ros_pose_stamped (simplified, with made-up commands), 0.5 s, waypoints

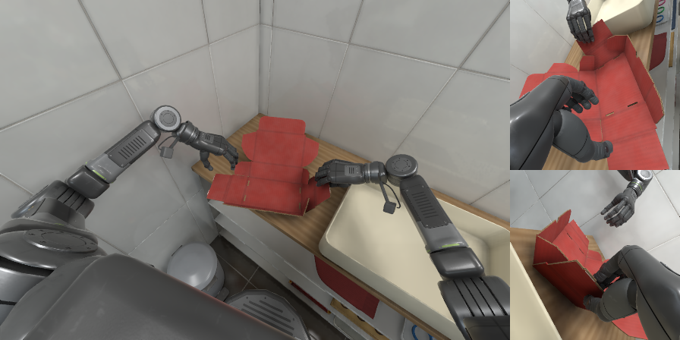R 514 -30 898, 18 43 -88, -30 88 37, 7, tips 15 33 124, 18 55 126, 3 55 125, -13 52 122, -28 54 109. L 425 299 940, 5 -11 -99, -38 92 -13, 60, tips 15 -10 124, 21 -84 125, 4 -84 125, -12 -85 122, -27 -87 109. Base. Head 22 50. Camera 66 31 1449, 59 24 -77, 38 -93 0
right_pose: {position: {x: 0.5141, y: -0.0303, z: 0.8977}, orientation: {x: -0.127, y: 0.962, z: 0.208, w: 0.121}}
right_gripper: {position: 0.0068}
right_thumb: {thumb_x: 0.0148, thumb_y: 0.0333, thumb_z: 0.1240}
right_index: {index_x: 0.0182, index_y: 0.0554, index_z: 0.1262}
right_middle: {middle_x: 0.0034, middle_y: 0.0547, middle_z: 0.1249}
right_ring: {ring_x: -0.0127, ring_y: 0.0522, ring_z: 0.1215}
right_little: {little_x: -0.0277, little_y: 0.0542, little_z: 0.1093}
left_pose: {position: {x: 0.4250, y: 0.2987, z: 0.9405}, orientation: {x: -0.197, y: 0.978, z: -0.061, w: 0.015}}
left_gripper: {position: 0.0597}
left_thumb: {thumb_x: 0.0145, thumb_y: -0.0096, thumb_z: 0.1243}
left_index: {index_x: 0.0208, index_y: -0.0842, index_z: 0.1254}
left_middle: {middle_x: 0.0040, middle_y: -0.0844, middle_z: 0.1252}
left_ring: {ring_x: -0.0124, ring_y: -0.0850, ring_z: 0.1216}
left_little: {little_x: -0.0275, little_y: -0.0870, little_z: 0.1092}
base: {forward: 0.0000, left: 0.0000, turn_left: 0.000}
head: {pan: 0.385, tilt: 0.874}

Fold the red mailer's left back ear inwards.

right_pose: {position: {x: 0.5140, y: -0.0302, z: 0.8978}, orientation: {x: -0.127, y: 0.962, z: 0.208, w: 0.120}}
right_gripper: {position: 0.0603}
right_thumb: {thumb_x: 0.0147, thumb_y: 0.0080, thumb_z: 0.1242}
right_index: {index_x: 0.0202, index_y: 0.0837, index_z: 0.1248}
right_middle: {middle_x: 0.0035, middle_y: 0.0836, middle_z: 0.1249}
right_ring: {ring_x: -0.0127, ring_y: 0.0837, ring_z: 0.1217}
right_little: {little_x: -0.0280, little_y: 0.0840, little_z: 0.1095}
left_pose: {position: {x: 0.4247, y: 0.2987, z: 0.9406}, orientation: {x: -0.197, y: 0.978, z: -0.061, w: 0.016}}
left_gripper: {position: 0.0600}
left_thumb: {thumb_x: 0.0145, thumb_y: -0.0095, thumb_z: 0.1243}
left_index: {index_x: 0.0208, index_y: -0.0839, index_z: 0.1254}
left_middle: {middle_x: 0.0039, middle_y: -0.0845, middle_z: 0.1251}
left_ring: {ring_x: -0.0124, ring_y: -0.0848, ring_z: 0.1216}
left_little: {little_x: -0.0271, little_y: -0.0872, little_z: 0.1094}
base: {forward: 0.0000, left: 0.0001, turn_left: 0.000}
head: {pan: 0.387, tilt: 0.874}
